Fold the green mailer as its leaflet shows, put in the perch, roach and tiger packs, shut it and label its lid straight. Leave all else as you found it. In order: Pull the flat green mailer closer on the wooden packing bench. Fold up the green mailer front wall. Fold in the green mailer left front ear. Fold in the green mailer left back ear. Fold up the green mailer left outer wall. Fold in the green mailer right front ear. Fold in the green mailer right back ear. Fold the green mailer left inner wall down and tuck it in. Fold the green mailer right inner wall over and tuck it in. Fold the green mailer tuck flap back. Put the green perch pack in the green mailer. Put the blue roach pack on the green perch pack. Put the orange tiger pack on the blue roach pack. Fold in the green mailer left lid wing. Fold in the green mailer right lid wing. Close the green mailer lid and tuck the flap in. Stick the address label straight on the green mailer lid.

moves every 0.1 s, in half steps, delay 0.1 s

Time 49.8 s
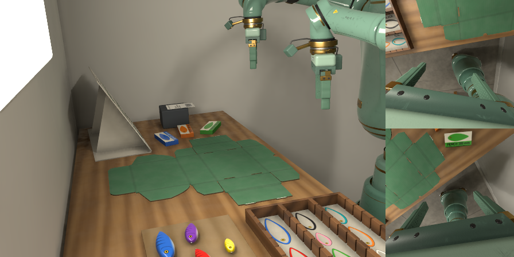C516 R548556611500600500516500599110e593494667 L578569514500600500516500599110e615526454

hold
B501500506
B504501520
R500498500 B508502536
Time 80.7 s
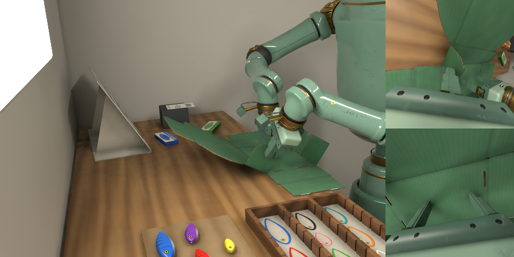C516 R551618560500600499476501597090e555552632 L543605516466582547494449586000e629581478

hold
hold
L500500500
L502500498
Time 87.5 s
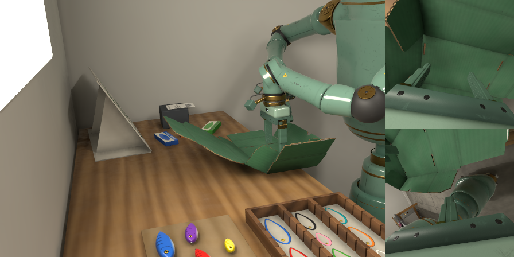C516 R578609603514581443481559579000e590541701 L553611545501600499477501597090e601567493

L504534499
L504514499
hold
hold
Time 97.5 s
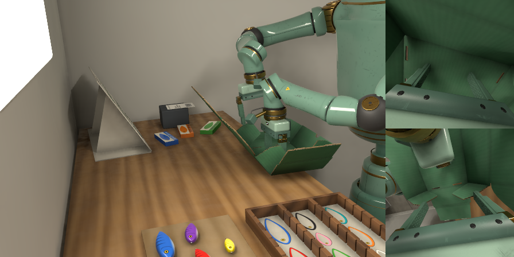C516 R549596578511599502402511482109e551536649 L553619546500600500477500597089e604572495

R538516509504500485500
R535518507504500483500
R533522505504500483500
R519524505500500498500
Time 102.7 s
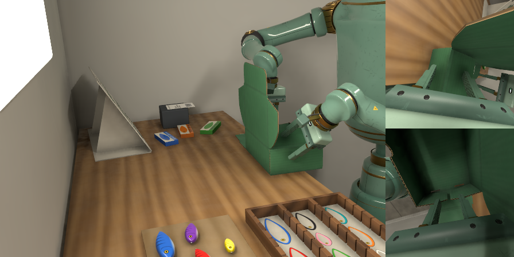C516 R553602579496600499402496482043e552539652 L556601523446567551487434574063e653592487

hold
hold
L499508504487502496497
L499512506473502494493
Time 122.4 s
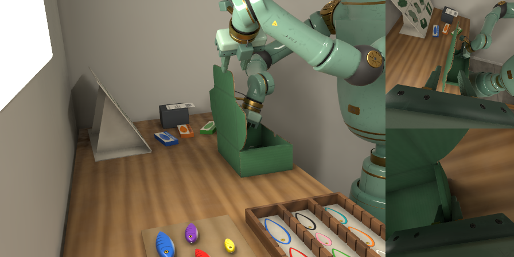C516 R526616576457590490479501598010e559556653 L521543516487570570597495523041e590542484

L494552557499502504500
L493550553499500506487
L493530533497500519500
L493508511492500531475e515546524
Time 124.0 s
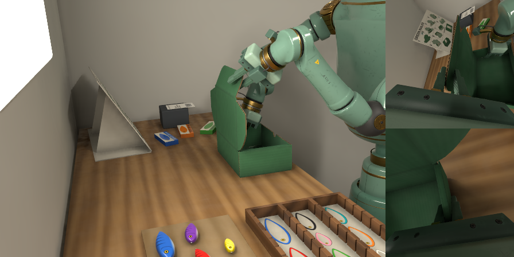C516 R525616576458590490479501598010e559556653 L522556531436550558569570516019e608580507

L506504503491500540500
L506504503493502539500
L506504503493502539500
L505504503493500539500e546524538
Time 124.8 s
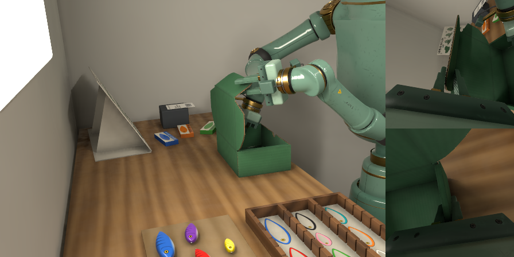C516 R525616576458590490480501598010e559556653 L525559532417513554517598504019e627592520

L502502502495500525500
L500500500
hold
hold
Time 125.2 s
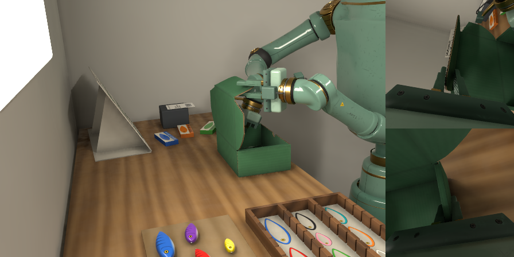C516 R525616576458590490480501598010e559556653 L525560532416500554500600500019e632594523

Le505504481
L500498502e514506441
Le520504412
Le519496402
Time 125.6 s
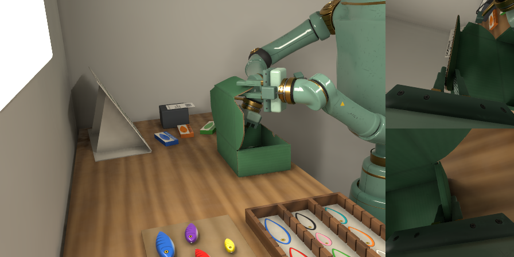C516 R525616576458590490480501598010e559556653 L525560532416501553501600500019e633594518

L500500500e515490403
L500502502e511482406
L502502502500500500500e508476410
Le502468415
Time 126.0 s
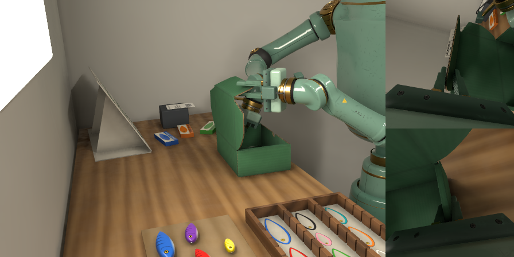C516 R525616576458590490480501598010e559556653 L525559532415500553500600500018e636592497

L500502500e499464419
Le496460426
Le493460434
L498502502500500502500e492460445
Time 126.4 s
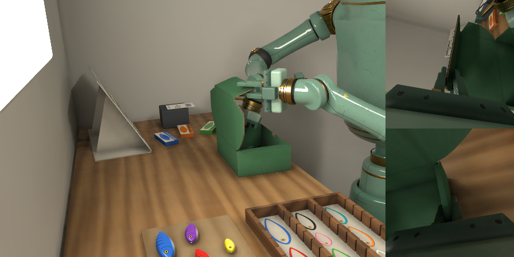C516 R525616576458590491480501598010e559556653 L525559532415500553500600500017e636585480

L500504502496500517500e498466454
L502508502492500531500
L502510502491500538500
L500510502491500538500
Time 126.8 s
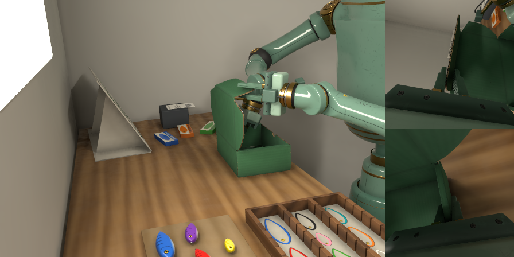C516 R525616576458590491480501598010e559556653 L526560532416492553489599497017e635578470

L498510500491500538500
L498508500491500540500
L500508500491500540500
L500508500491500536500
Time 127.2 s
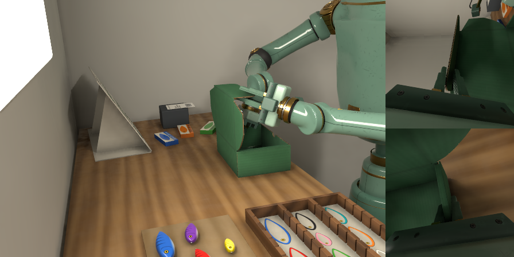C516 R525616576458590491480501598010e559556653 L526562532420475554465594492017e632572466

L500504500493500523500
L500500500499500508500
L500496502503500492500
L500492502503500481503
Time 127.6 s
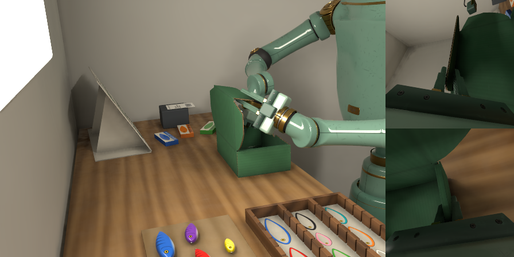C516 R525616576458590490480501598010e559556653 L526564532427462556447584488018e629572467

L500490502505500479500
L500492500505500479504
L500494500506500473500
L500492500506500469504
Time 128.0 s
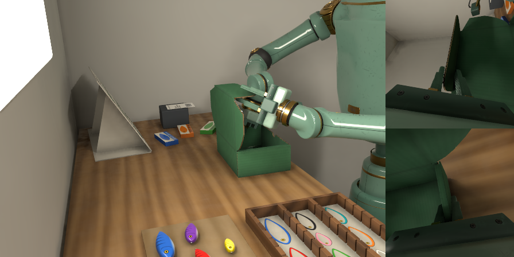C516 R525616576458590490480501598010e559556653 L526562532422471555460591491026e632572466

L500490502506500469500
L498486502508500469517
L496484503507502467500e506536540
L496482501507500465517e495528539
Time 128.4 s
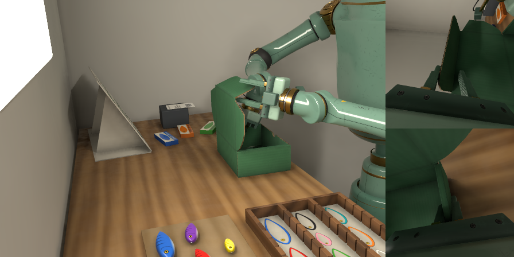C516 R525616576458590490480501598010e559556653 L526560532417487554482598496047e635577469

L496482499507500465500e484514529
L499482494507500467500e480502513
L529484478505500479500
L561490459501498492500
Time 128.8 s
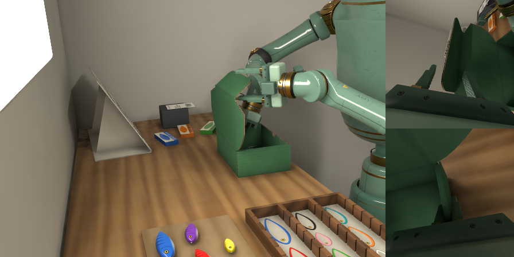C516 R525616576458590490480501598010e559556653 L525556532416505554508600502064e633580475

L578492451
L574492455
L547494473500502500500
hold
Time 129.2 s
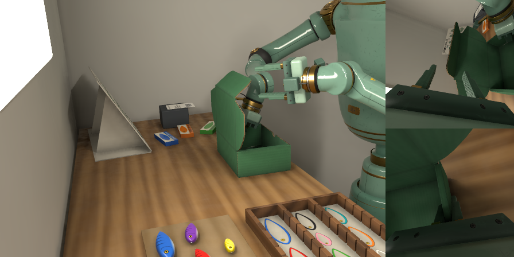C516 R525616576458590490479501598010e559556653 L540554522416508553512599503064e646576465

L500500500
hold
R502502502500500502528 L501502496499500496496
R506488501 L503506477504500473500e497476478
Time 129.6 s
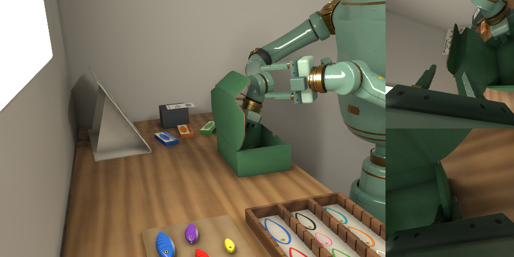C516 R525616576458590490479501598010e559556653 L542554521416508554512599503064e649575463

R512464502500500502517 L508512456509500450496
R519430503 L511514446509498438500
R525408507500498500500 L510516442509498434496
R527402520502492498500 L510514444511500434500
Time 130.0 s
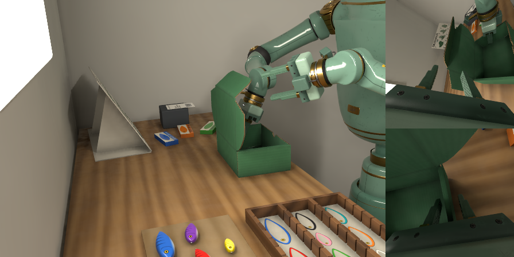C516 R527609577457590490480501598040e558553654 L543556514422530554540591508056e647565455

R526410539503486495506 L510514444511500436496
R517434564505474493500 L511514446511500436500
R506458588507462493505 L511512446511500434496
R488480599509458491500 L511512446511500434500
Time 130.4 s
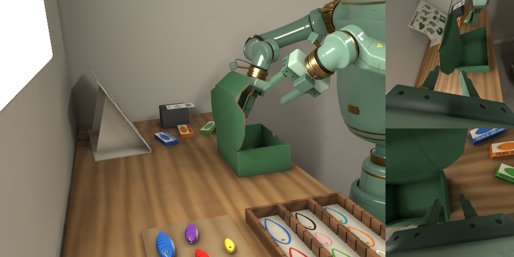C516 R532592582459590488472500596046e558543664 L544559503439555557574566515048e641550448

R471492599509456491504 L511512446511500436496
R459498597509456491500 L508514444511500436500
R455500593507458491505 L507512449510500440500
R450504592507458491500 L506506469505500461500
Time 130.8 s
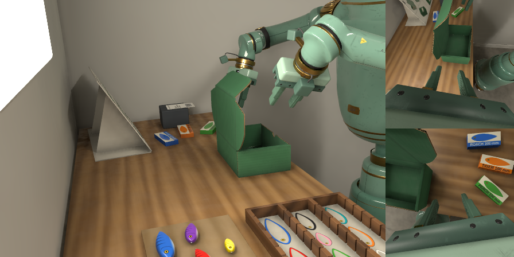C516 R527588605470594481440497580055e568538684 L547562490474573564597517520040e630541448

R450506592509456491505
R452512592509456493500
R454524587507456493505 L500502502
R455542583507456493500
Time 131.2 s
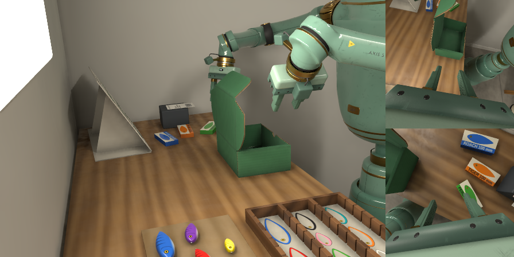C516 R518589622482596479421498561065e574535691 L547563486487574566598500520040e625538449

R462554572509458493500
R478538544505474495500
R494512515502490500500
hold
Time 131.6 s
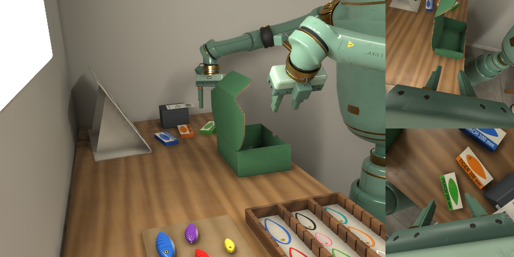C516 R508598639494598479406501533070e573538689 L547563486487575565598500520040e625538449

hold
hold
hold
hold
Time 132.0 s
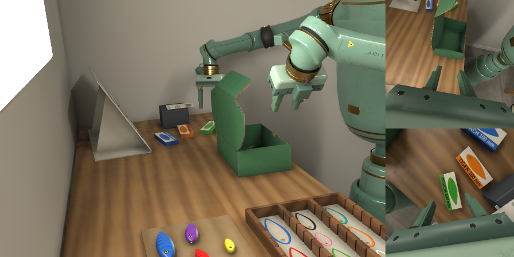C516 R508598639493598480405500533070e573538689 L547563486487575565598500520040e625538449

hold
hold
R497534494
R493568491502498500500
R495586491
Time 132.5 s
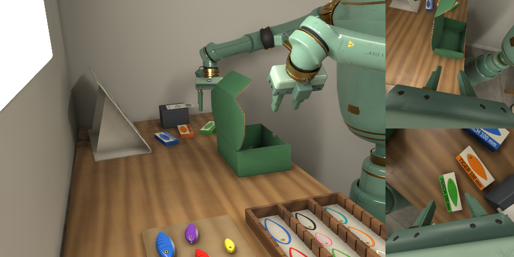C516 R508601638493598480405500532070e573539689 L547563486487575565598500520040e625538449

R497580492
R499556496
R500528500
hold
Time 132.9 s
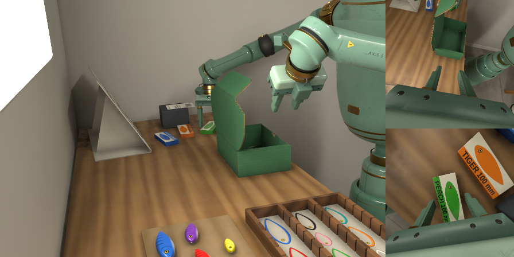C516 R507617637494598480405500532070e571546684 L547563486487575565598500520040e625538449

R502502500
hold
R500498500500500500488
R500498500
hold
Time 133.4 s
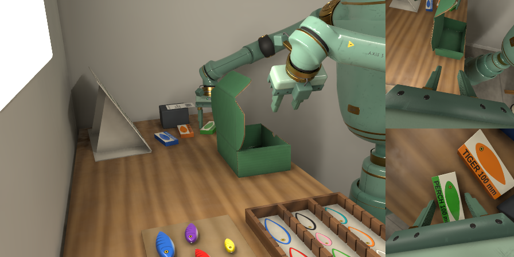C516 R507618637494598481405500532069e571547684 L547563486487575565598500520040e625538449

hold
R502500500500500500478
hold
hold
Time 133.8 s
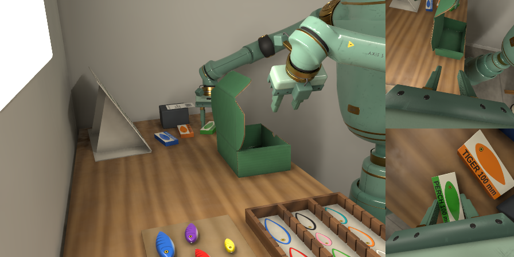C516 R507618637494598481405500532049e571547683 L547563486487575565598500520040e625538449

hold
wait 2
R500454500
R501408496500502500500
R510390484500508500500
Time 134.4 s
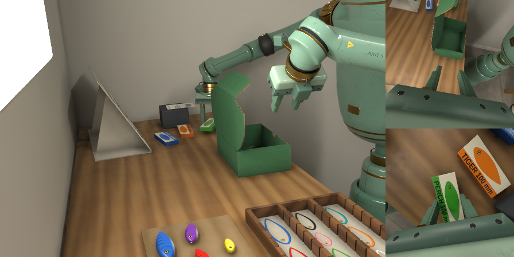C516 R507615637494598480405500532048e571545684 L547563486487575565598500520040e625538449

R522398467500516500500
R533414447500524500500
R543434431500530500500e490470499
R551456416498534500500
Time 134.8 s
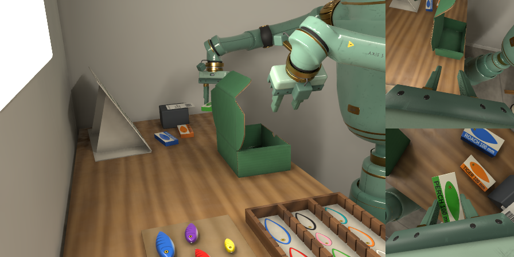C516 R512592628490598482410499545048e571537688 L547563486487574565598500520040e625538449

R556474409498534498500
R558488407500532498500
R557494405500532500500
R557498405500532500500
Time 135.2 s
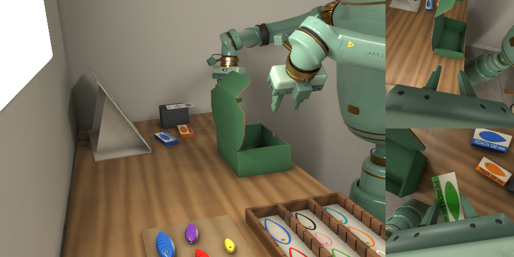C516 R524588610486598485424500565048e567535683 L547563486487575565598500520040e625538449

R553498406498534500500
R545500401498534500500
R534502396498534500500
R521504394498532500500
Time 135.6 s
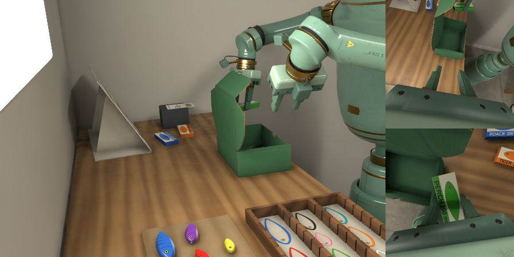C516 R534588589483598488442500582048e558535669 L547563486487575565598500520040e625538449

R513506393498532500500
R511508391500532500500
R511508391500532500500
R511506391498534502500
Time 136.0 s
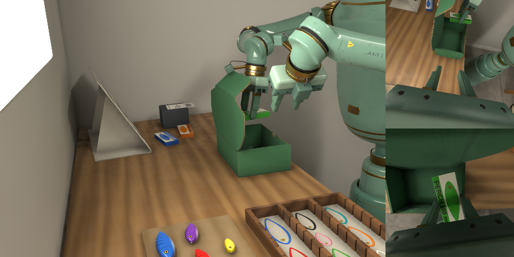C516 R537590566481598493463499593048e550535646 L547563486487575565598500520040e625538449

R508506400496530503500
R506504439498518500500
R503500477498508500500
R500498500
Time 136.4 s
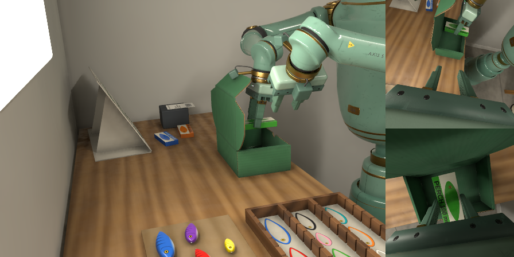C516 R538591549480598497480499598048e550534624 L547563485487574565598500520040e625538449

hold
hold
hold
R488528502
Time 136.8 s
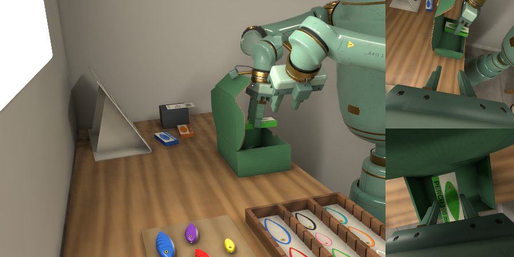C516 R538591549480598496481500598048e550534624 L547563486487575565598500520040e625538449

R476558501
R478572501500498500500
R488574502
R498574500
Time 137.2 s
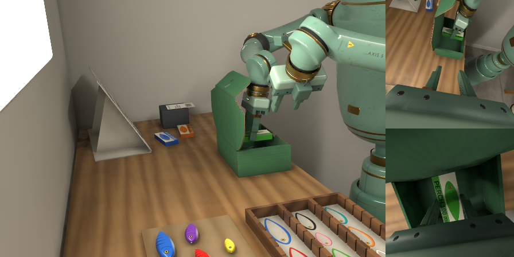C516 R534603549480598496480500598048e552540623 L547563486487575565598500520040e625538449

R502574502
R500556502
R500536502500500500510
R502516500
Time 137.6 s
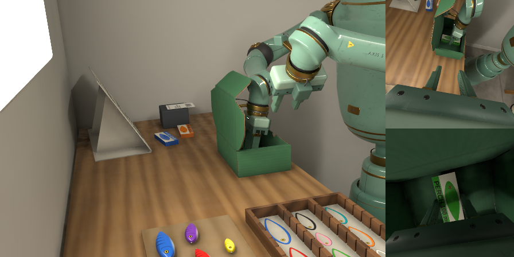C516 R534616549480598496480500598050e555549622 L547563486487575565598500520040e625538449

R502504500500500502507
hold
hold
hold
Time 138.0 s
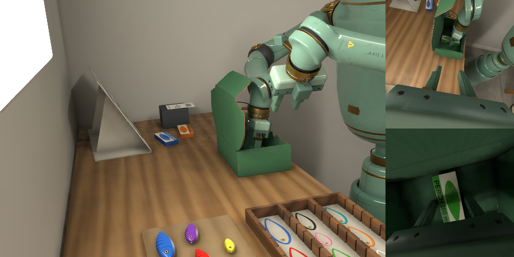C516 R534617549479598496480500598066e555550622 L547563486487574565598500520040e625538449

hold
hold
hold
R500498502
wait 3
R506456501
R512412502
R517390506500498498500
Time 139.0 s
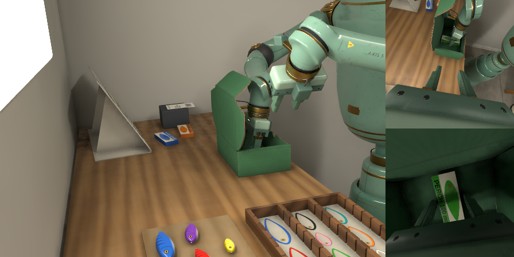C516 R535614549479598496480500598066e554548623 L547563486487574565598500520040e625538449

R516394514500494498500
R510410541500480500500
R505432568500464500500
R499458591502450498500
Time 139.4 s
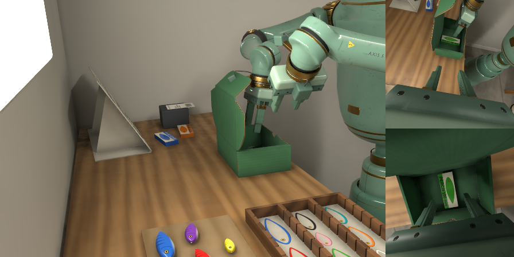C516 R537595552479598495477500597066e550536629 L547563486487574565598500520040e625538449

R494482602502444498503
R491496606502440498500e523518622
R489500609502440498500e535520616
R483500607502438500500
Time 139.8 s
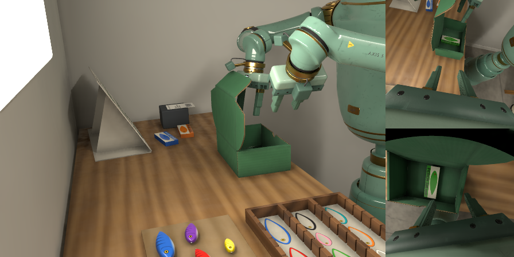C516 R537587571483598488443500583069e552536653 L547563486487574565598500520040e625538449

R474498605502438500500
R461500598502438498500
R450502592502440498500
R440502587502440500500
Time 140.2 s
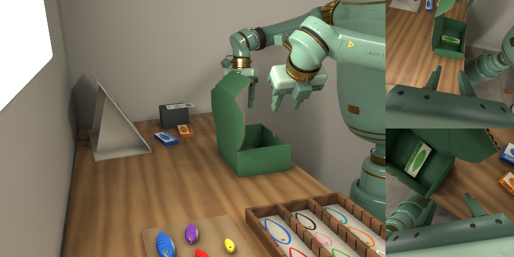C516 R531587595491598481410500544069e561538674 L547563486487574565598500520040e625538449

R435500584500440500500
R435496582500440500500
R438494577500444500500
R462494548500464500500
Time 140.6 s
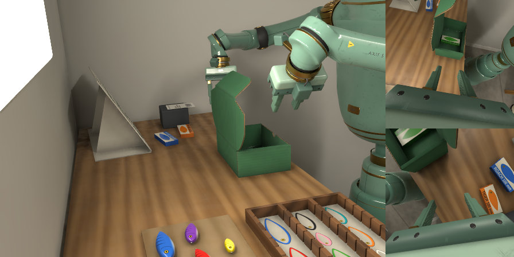C516 R517587613500598479400501502069e565537680 L547563486487575565598500520040e625538449

hold
R500498500502498502500
hold
B500500501
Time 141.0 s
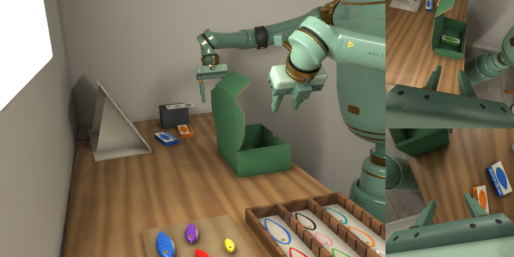C516 R512587619504598479401501486069e564537679 L547563486487575565598500520040e625538449

B503496510
B507489527
B511482544
R498502502 B514477556
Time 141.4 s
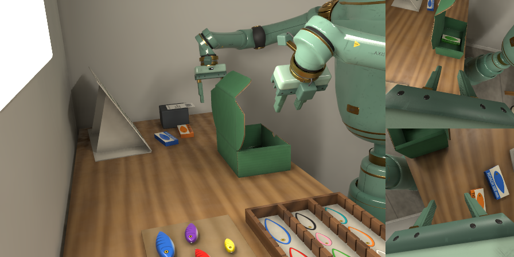C516 R509586616504598480402500482069e559537677 L549563483484574565597500523040e628538450

B516475562
B516476561
B513480551
B509485537
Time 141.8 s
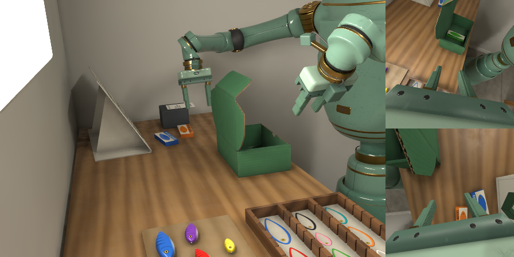C516 R496587598508598480406501466069e535537667 L558563474474575561592500539040e642538454

B505493518
hold
hold
hold
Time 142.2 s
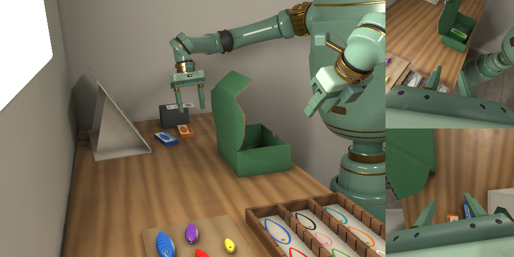C516 R492587590509598481409501459069e526537661 L562563471469574559589500546040e647538457

hold
R475510524
R450520545
R437526555
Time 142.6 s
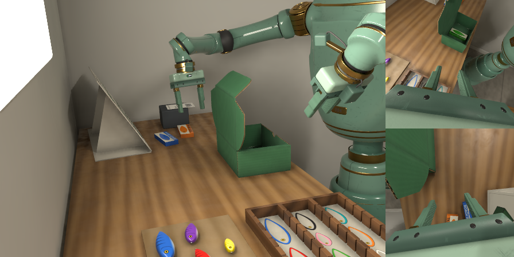C516 R490587591509598481409500459069e526537662 L562563471470574559589500546040e647538457

R437526555
R439526555
R439526555
R437526555
